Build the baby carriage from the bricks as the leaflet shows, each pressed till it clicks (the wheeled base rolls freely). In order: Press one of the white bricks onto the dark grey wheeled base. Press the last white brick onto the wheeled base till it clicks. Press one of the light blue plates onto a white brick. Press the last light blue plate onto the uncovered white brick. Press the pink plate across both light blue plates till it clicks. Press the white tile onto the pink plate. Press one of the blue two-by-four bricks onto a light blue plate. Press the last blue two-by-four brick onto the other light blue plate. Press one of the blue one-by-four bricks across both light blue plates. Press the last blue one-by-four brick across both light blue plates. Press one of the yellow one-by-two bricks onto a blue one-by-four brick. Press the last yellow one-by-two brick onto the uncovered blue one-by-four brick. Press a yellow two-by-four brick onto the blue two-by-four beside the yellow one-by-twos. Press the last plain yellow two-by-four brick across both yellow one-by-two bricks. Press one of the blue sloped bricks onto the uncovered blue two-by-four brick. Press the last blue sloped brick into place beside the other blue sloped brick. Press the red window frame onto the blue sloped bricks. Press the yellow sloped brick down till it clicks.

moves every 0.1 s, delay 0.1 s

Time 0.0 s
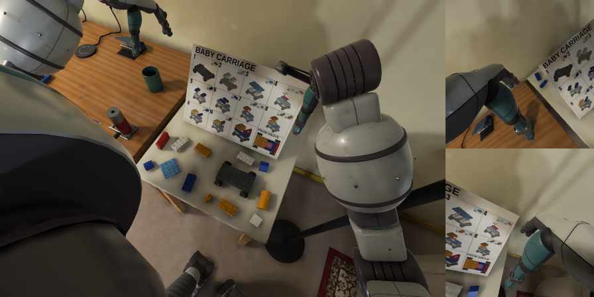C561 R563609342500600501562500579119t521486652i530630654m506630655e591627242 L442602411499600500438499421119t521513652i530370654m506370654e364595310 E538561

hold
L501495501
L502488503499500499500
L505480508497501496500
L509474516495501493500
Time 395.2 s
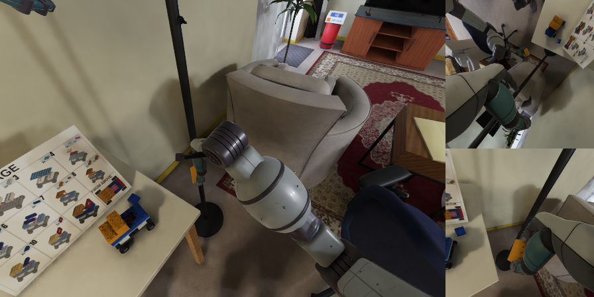C549 R478636345482598488474507596037t521518653i521596654m509556578e580643274 L422513349494544589434431530053t522492653i521392654m509446593e362457210 E494549

R457486472502488498500t501529494
R456491471502488498500e480491521
R456494471503489497500e488485529
R456498471503489497500e492478537
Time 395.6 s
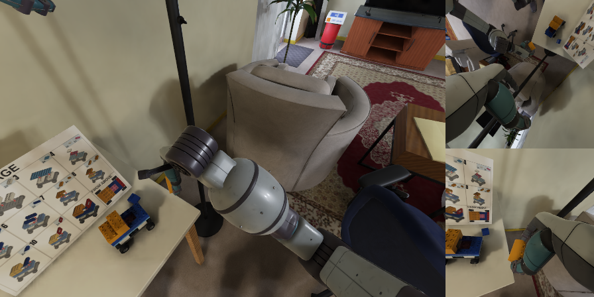C549 R460631333488599490459504591037t520519653i521596654m509556578e569641281 L422513349494544589434431530053t522492653i521392654m509446593e362457210 E494549

R456501471503489498500e491474539
R457504471502489498500e483481528
R457506471502489498500e472492513 L500500500
R456508470502489498500e467499504
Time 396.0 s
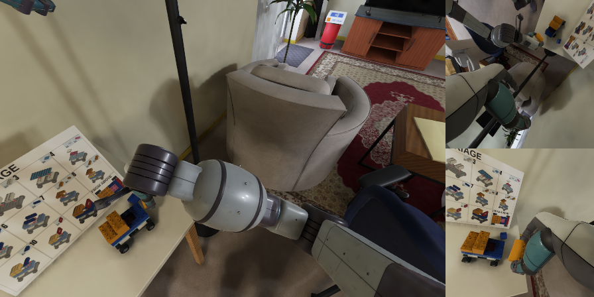C549 R442632320494600493446502584037t520519653i521596654m509556578e563632296 L422513349494544589434431530053t522492653i521392654m509446593e362456210 E494549

R457508471503489498500e466499502
R460509473503490498500e468499500
R464509476502491498500e471499499
R470508480502492499500e477499499
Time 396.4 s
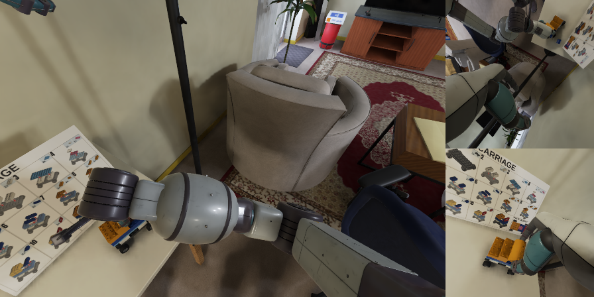C549 R425635309498600497433501575037t520519653i521596654m509556578e549631297 L422513349494544589434431530053t522492653i521392654m509446593e362456210 E494549

R476506484502494500500e482498499
R484505489501496500500e488499498
R490502492500497500500
R495501496
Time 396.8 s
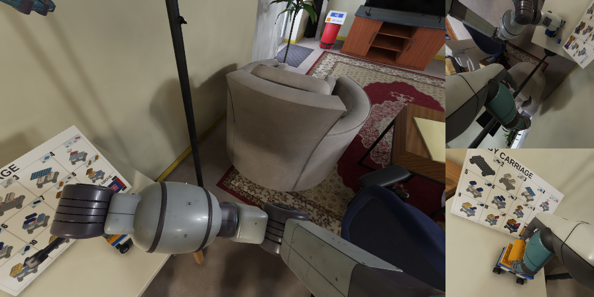C549 R416638303500600499428500569037t520519653i521596654m509556578e541631297 L422513349494544589434431530053t522492653i521392654m509446593e362457210 E494549

hold
hold
hold
R500504501
R500508501501501500500
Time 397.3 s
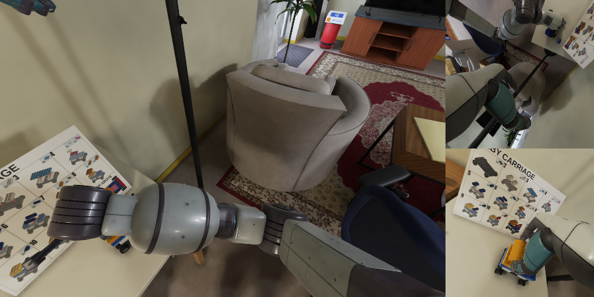C549 R415638302500600499427501569037t520519653i521596654m509556578e539631296 L422513349494544589434431530053t522492653i521392654m509446593e362457210 E494549

R500511500
R500510500
R500510500
R500509500t503529494
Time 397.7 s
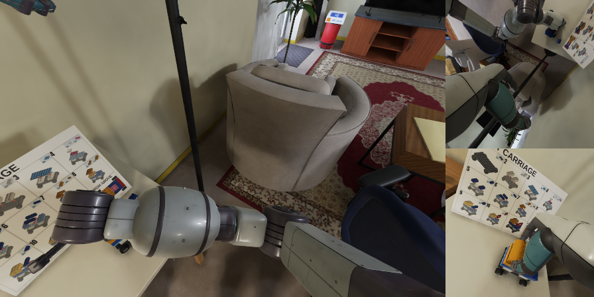C549 R415642302500600500428500569037t520519653i521596654m509556578e541632295 L422513349494544589434431530053t522492653i521392654m509446593e362457210 E494549

R500506500
R500503500
R500502500
hold
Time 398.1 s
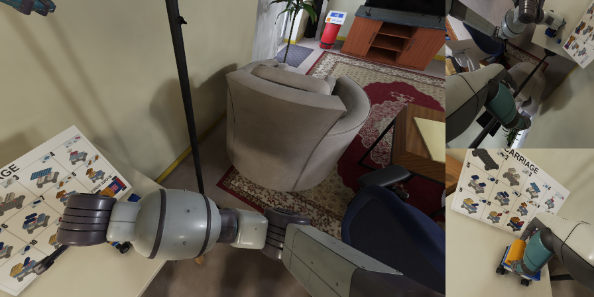C549 R415644302500600500428500569037t521519653i521596654m509556578e541633294 L422513349494544589434431530053t522492653i521392654m509446593e362457210 E494549

hold
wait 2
R502500501
R503500501499499501500
hold
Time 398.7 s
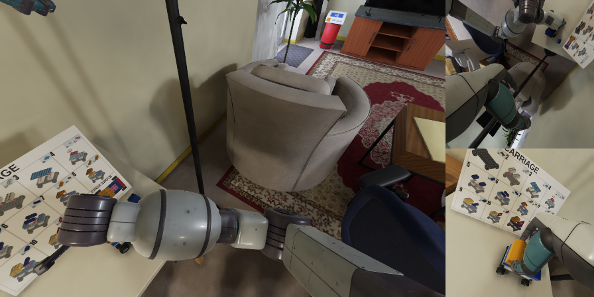C549 R415645302500600500428500569037t521519653i521596654m509556578e542633294 L422513349494544589434431530053t522492653i521392654m509446593e362457210 E494549

R500501500
R499502500
R498502501
R499501501
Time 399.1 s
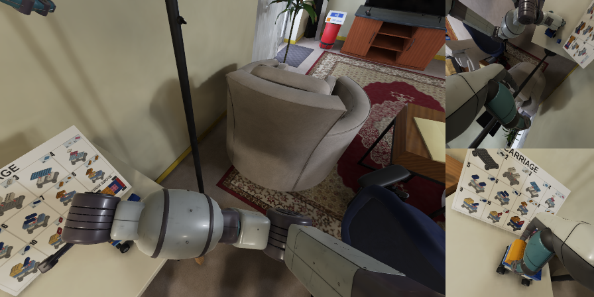C549 R415645303499600499427500569037t521519653i521596654m509556578e543633294 L422513349494544589434431530053t522492653i521392654m509446593e362457210 E494549

hold
R500504500
R501506500
R501508500
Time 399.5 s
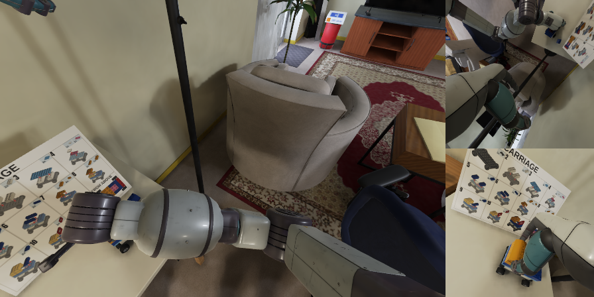C549 R415645303499600499427500568037t521518653i521596654m509556578e543633294 L422513349494544589434431530053t522492653i521392654m509446593e362457210 E494549

R500509500
R500511500
R500512500
hold
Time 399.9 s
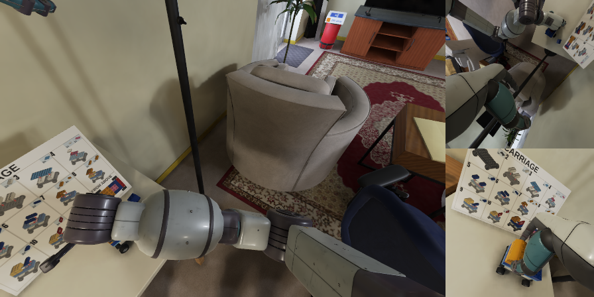C549 R415646303498600499427499568037t521519653i521596654m509556578e543634294 L422513349494544589434431530053t522492653i521392654m509446593e362457211 E494549

hold
hold
hold
R501513500
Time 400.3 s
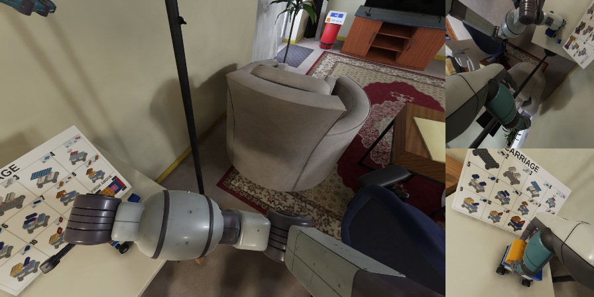C549 R415646303498600499427499568037t521518653i521596654m509556578e543634293 L422513349494544589434431530053t522492653i521392654m509446593e362457211 E494549

R501515501
hold
hold
R501512500
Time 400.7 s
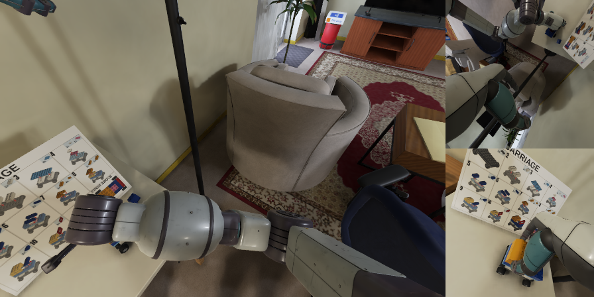C549 R415647303498600500427499568037t521518653i521595654m509556578e543634293 L422513349494544589434431530053t522492653i521392654m509446593e362457211 E494549

hold
hold
hold
R501509500e502500501
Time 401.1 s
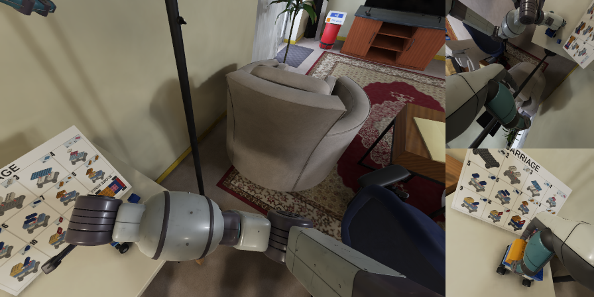C549 R415647303498600500427499568037t521518653i521596654m509556578e543634293 L422513349494544589434431530053t522492653i521392654m509446593e362457211 E494549

R501506501
R501504501
R501502500
R501501500
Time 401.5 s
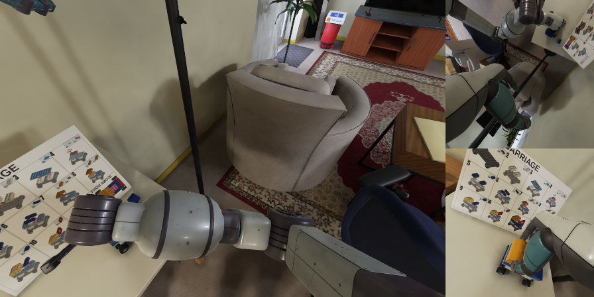C549 R415647303499600499427499568037t521518653i521596654m509556578e543633294 L422512349494544589434431530053t522492653i521392654m509446593e362457210 E494549

hold
hold
hold
hold
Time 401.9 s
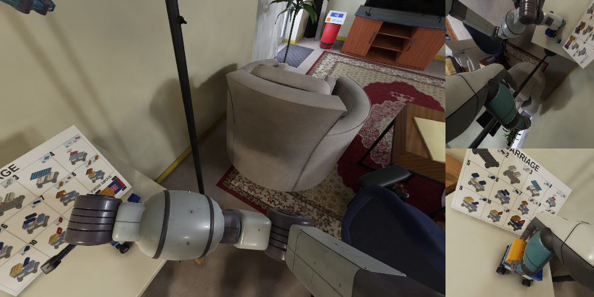C549 R415647303499600500427499568037t521518653i521596654m509556578e544633294 L422512349494544589434431530053t522492653i521392654m509446593e362457210 E494549

E507501
E527505
E557510
E591516
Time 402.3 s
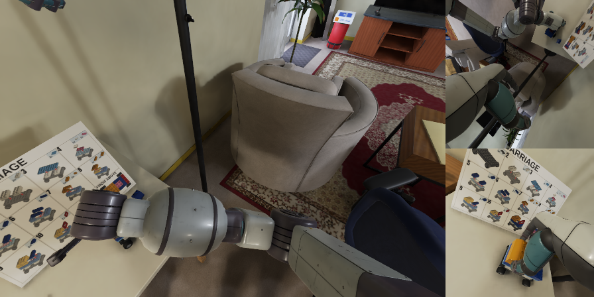C549 R419646307499600500431499572037t521518653i521596654m509556578e547633291 L429512353499544590436431533053t522492653i521392654m509446593e361456218 E497549

E621521
E643525
E654527
E654527
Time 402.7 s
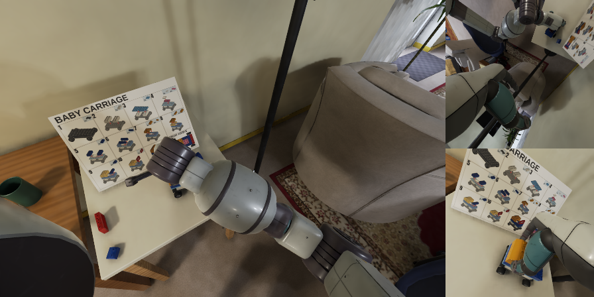C554 R466645339499600500474499597037t521518653i521596654m509556578e571632264 L496511375542544579460431560053t522492653i521392654m509446593e373455288 E526554

E643525
E621522
E590516
E555510
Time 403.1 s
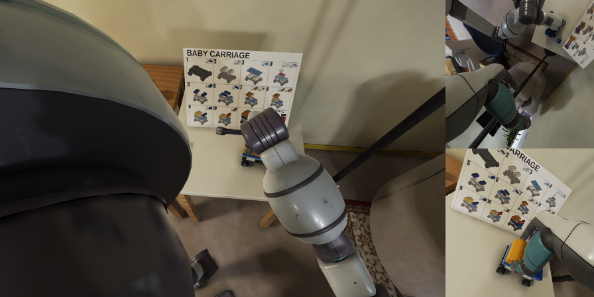C560 R532643342499600501532499595037t521518653i521596654m509556578e577630222 L577509355579544543499431572053t522492653i521392654m509446593e426453352 E560560

hold
hold
hold
hold
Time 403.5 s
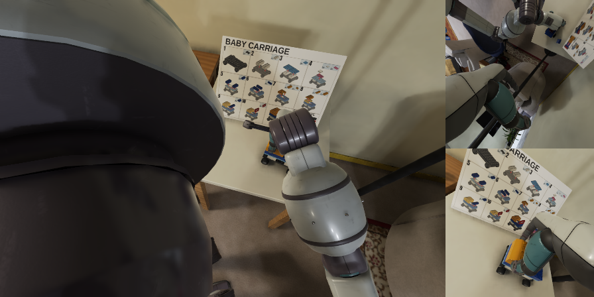C562 R547643338499600501544499590037t521518653i521596654m509556578e575629212 L593508344584544532509431572053t522492653i521392654m509446593e442452361 E567562

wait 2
Rt502522497i503478497
Rt501507499i501493499
Rt500499500i500501500
hold
Rt500499500
Rt500499500i500499500
Rt500497500i500502500
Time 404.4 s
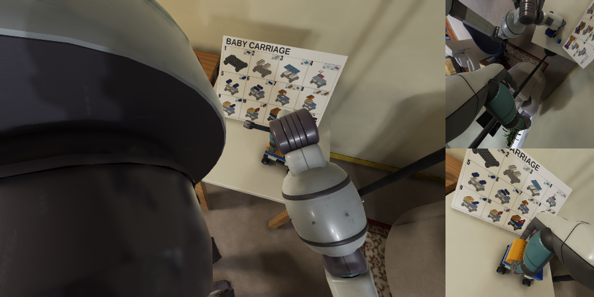C562 R547643337499600501545500590040t521516653i521598654m509556578e575629212 L593508344584544532509431572053t522492653i521392654m509446593e443452361 E567562

Rt500493500i500506500m500499504
Rt500494500i500508500m500498508
Rt500497500i500505500m500498509
Ri500501500m500500509
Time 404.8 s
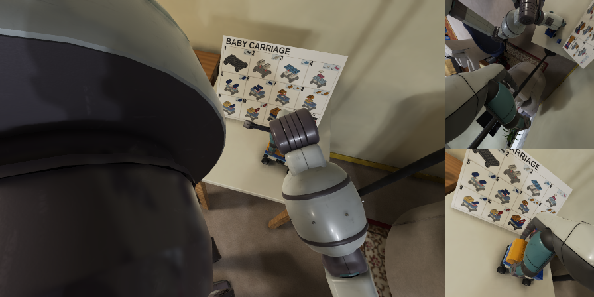C562 R547643337499600501545500590049t521510653i521605654m509554584e575629212 L593508344584544532509431572053t522492653i521392654m509446593e443452361 E567562

Rm500501506
Rm500501504
Rm500500502
hold
R500496500m500500501
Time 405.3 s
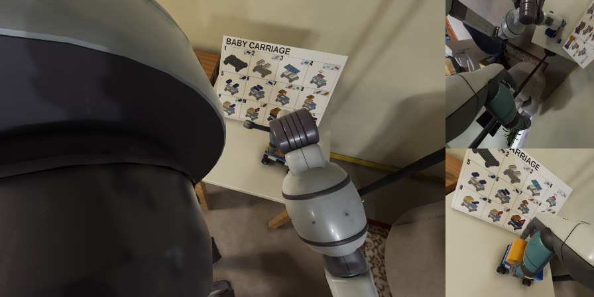C562 R547643337499600501545500590049t521510653i521605654m509554592e575629212 L593508344584544532509431572053t522492653i521392654m509446593e443452361 E567562

R500492500
R500488500
R500486500
R500487501
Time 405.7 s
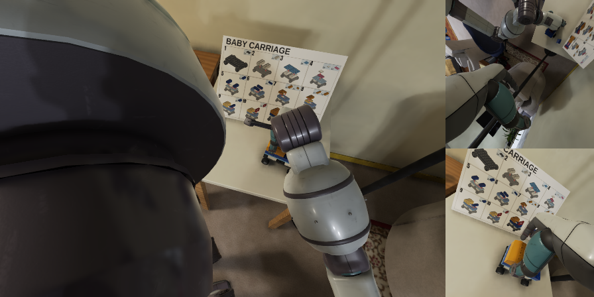C562 R547639337499600501545500590049t521510653i521605654m509554593e575629213 L593508344584544532509431572053t522492653i521392654m509446593e443452361 E567562

R500491500
R500495500
hold
R500500500
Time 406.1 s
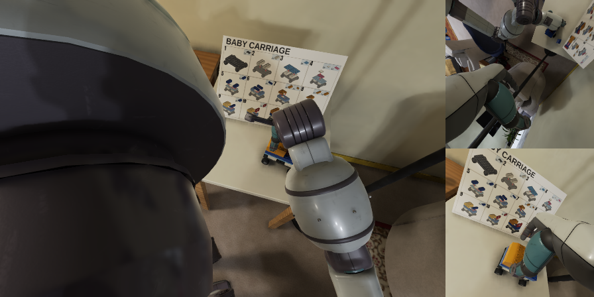C562 R547636337499600501545500590049t521510653i521605654m509554593e576628215 L593508344584544532509431572053t522492653i521392654m509446593e443452361 E567562

hold
R499500500t500503500i500497500
R496494499t500507500i500494500
R491489499500501500500t500510500i500491500
R478490497500503500500t501511500i501490500e492500512
R463496495500505500500t501505501i501494501e494497515
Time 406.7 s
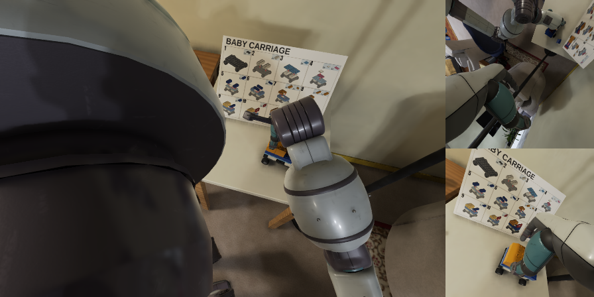C562 R545633337499600501545500589040t521517653i521599654m509554593e575628216 L593508344584544532509431572053t522492653i521392654m509446593e443452361 E567562

R453502493500506499500t501505500i501494500m500500499e504489520
R450507493499507499500t500498500i499500500m499500500e512480525
R450511493499508500500t500501500i500497500m500500501e503485527
R451514493499508500500t500503500i500497500m500500501
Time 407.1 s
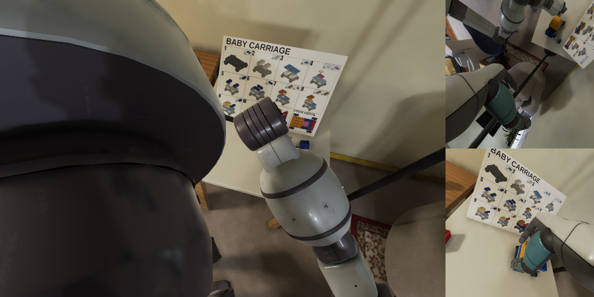C562 R527634335500600501552499585029t522523653i522592655m508554592e576624224 L593508344584544532509431572053t522492653i521392654m509446593e443452362 E567562

R450516492499507500500e461519514
R449516492500507500500t500505499i501495499m500500499e453523510
R450517492500507500500t501514498i502486498m500500497e442530502
R451520493499507500500t500501500i500501500m500501500e428536493
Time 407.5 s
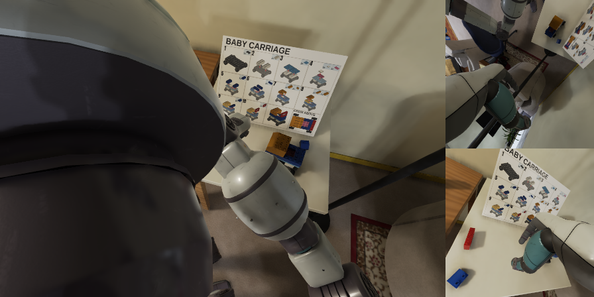C562 R506640331500600501562500579025t522526653i522589654m509554593e563628230 L593508344584544532509431572053t522492653i521392654m509446593e443452361 E567562

R451522493499507500500t500504500i500497500m500500499e418537485
R453523493500507499500t499494501i499507501m500500502e418531479
R457525493500507499500e425524476
R464526494500506499500e435517475
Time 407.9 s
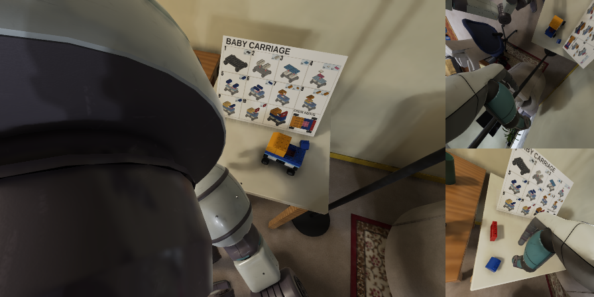C562 R486649328499600500570500572018t522531653i523585654m509554592e532642225 L593508344584544532509431572053t522492653i521392654m509446593e443452361 E567562

R476524496e451512477
R488519498501502500500e466508479
R497511499501501500500e483504487
hold
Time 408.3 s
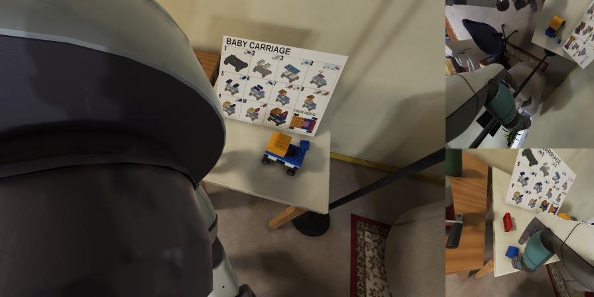C562 R476658327500600500574500567023t521527653i522588655m509554593e510648216 L593508344584544532509431572053t522492653i521392654m509446593e443453362 E567562

R500501500
hold
hold
R501502502e495501498
R502505504e489501496
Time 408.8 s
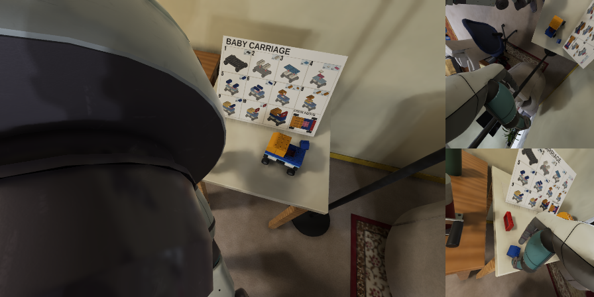C562 R476659327500600500574500567024t521527653i522588655m509554593e509648215 L593509344584544532509431572053t522492653i521392654m509446593e443452361 E567562

R501510503e483502491
R501513501e480503486
R500514499e481503486
R500512500e486502489
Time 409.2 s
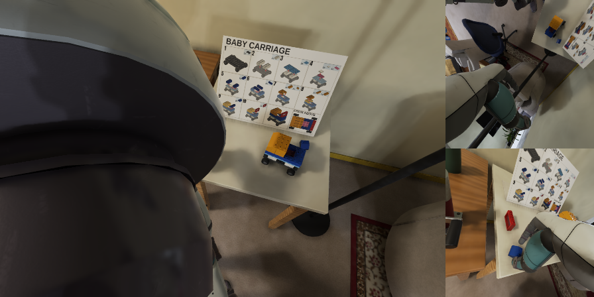C562 R476663328500600500574500567024t521527653i522588655m509554593e502649211 L593508344584544532509431572053t522492653i521392654m509446593e443452361 E567562

R500508501e493500494
R499506500
R500503500
hold
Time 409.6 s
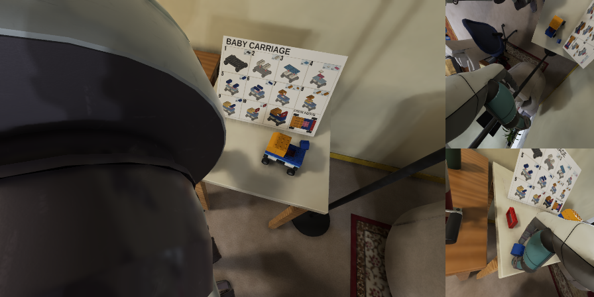C562 R476666328500600500574500567023t521527653i522588654m509554593e499650208 L593508344584544532509431572053t522492653i521392654m509446593e443453362 E567562

Ri500501500
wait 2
R500500500i499502501
R500497500
R500496500
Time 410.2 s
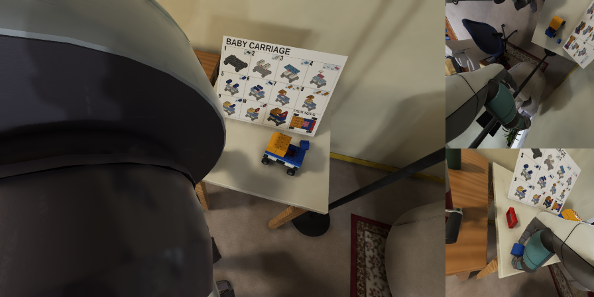C562 R476666328500600500574500567024t521527653i522589655m509554593e498650208 L593509344584544532509431572053t522492653i521392654m509446593e443452362 E567562

R500496500
Ri500499499
hold
Ri500499500
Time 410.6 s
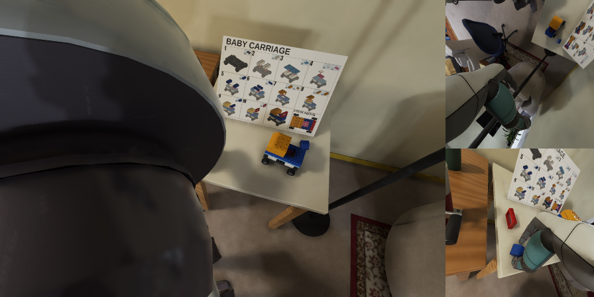C562 R476665328500600500574500567024t521527653i522590655m509554593e498649208 L593508344584544532509431572053t522492653i521392654m509446593e443452361 E567562

hold
Rt500501500i500499500
Rt500504500i501496500
Rt500504500i501494500
Rt500504500
Rt500503500i500495500
Rt500503500i500495500
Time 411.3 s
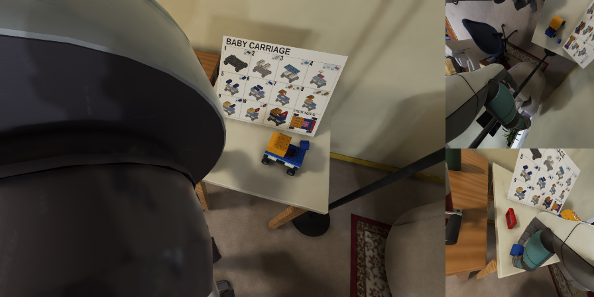C562 R476665328500600500574500567017t522531653i523584655m509554593e498649208 L593508344584544532509431572053t522492653i521392654m509446593e443452362 E567562

Rt500503500i501494500
Ri501496499
Rt501512497i502488496m500500497
Rt502521494i503481493m500499496
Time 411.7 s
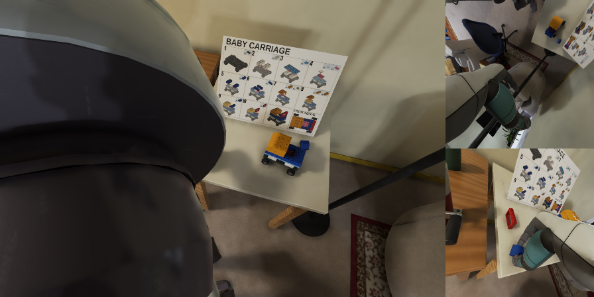C562 R476665328500600500574500567015t521532653i524581655m509554593e498649208 L593509344584544532509431572053t522492653i521392654m509446593e443452361 E567562

Rt502523493i503479493
Rt502523493i503478493m500500496
Rm500500496
Rm500500496
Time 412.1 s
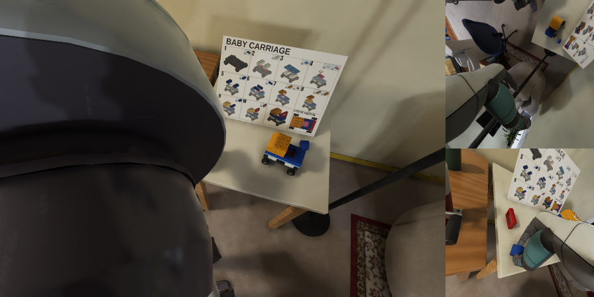C562 R476665328500600500574500567012t521534653i523580654m509554588e498649208 L593509344584544532509431572053t522492653i521392654m509446593e443452361 E567562

Rm500500496
R500498500
R501492500m500500496
R503484501
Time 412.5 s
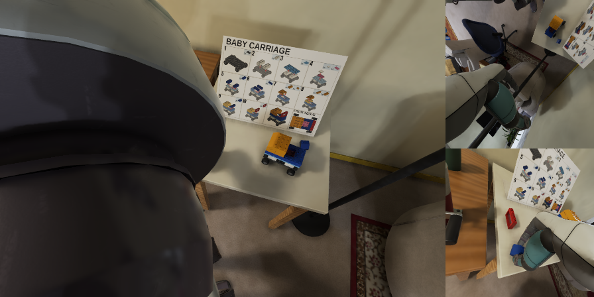C562 R476664328500600500574500567012t521534653i523580654m509554583e498649208 L593509344584544532509431572053t522492653i521392654m509446593e443452361 E567562

R511474501500499500500m500501497
R521468501499497500500e513498511
R532466501499496500500e521499512
R539468502500495500500m500501499e525499511
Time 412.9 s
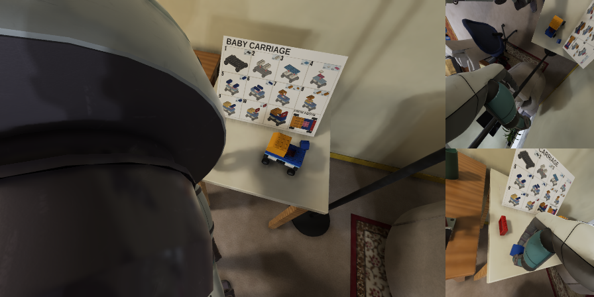C562 R482653328500600500572500569013t521534653i523580654m509555580e500649211 L593508344584544532509431572053t522492653i521392654m509446593e443453362 E567562

R544472502500495500500e539498512
R546474502500495500500e563493517
R548476501499495500500e580486519
R549478502499495500500e585480517
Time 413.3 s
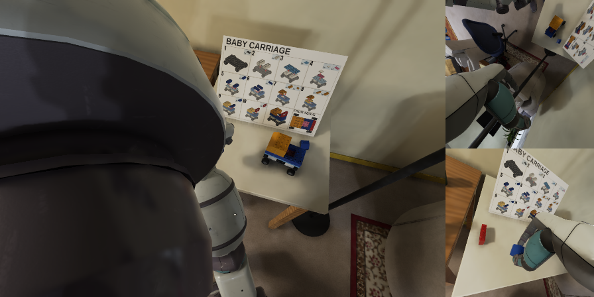C562 R500641329500600500567499574013t521534653i523580654m509556579e518647217 L593508344584544532509431572053t522492653i521392654m509446593e443453362 E567562

R550480502499495500500e586474513
R550482501499495500500e585469508
R551484501500496501500e584463502
R552486502500496501500e582457497
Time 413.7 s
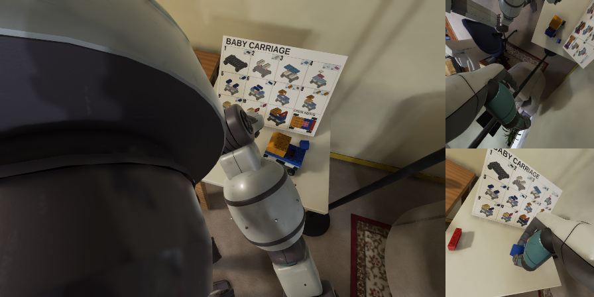C562 R521633329501600500561500579013t521534653i523580654m509556579e553637222 L593508344584544532509431572053t522492653i521392654m509446593e443452361 E567562

R553488502500495501500e569460490
R553491502499495501500e548472483
R552495501499495501500e533483478
R552499501500495500500e527488476
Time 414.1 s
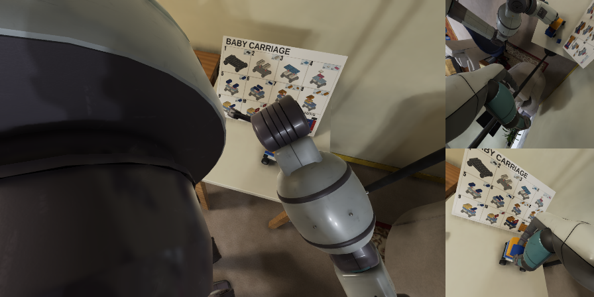C562 R542629330500600499555501583013t521534653i523580654m509556579e581622219 L593509344584544532509431572053t522492653i521392654m509446593e442453362 E567562

R552505501501495500500e523490474
R549512502501495500500e519492473
R541522501500496500500t504522494e512496475
R529529500500497500500e506501478
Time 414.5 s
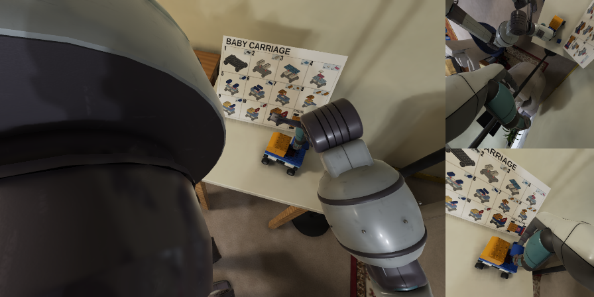C562 R563632331501600499549500587013t521534653i523580654m509556579e591617209 L593508344584544532509431572053t522492653i521392654m509446593e443453362 E567562

R516528500501498500500
R506522500501499500500
R500512500
R500504500
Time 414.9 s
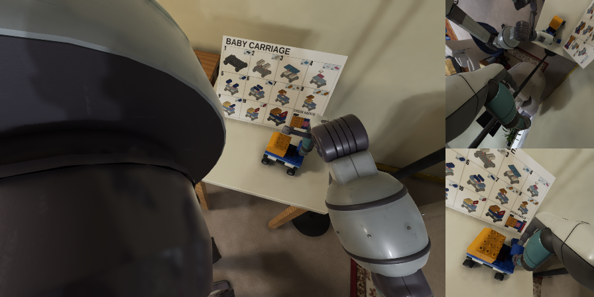C562 R569642331500600499547501588013t522534653i523580654m509556579e592618202 L593508344584544532509431572053t522492653i521392654m509446593e443453362 E567562

hold
hold
R500503500500499500500
R500505499
R501505499499499500500
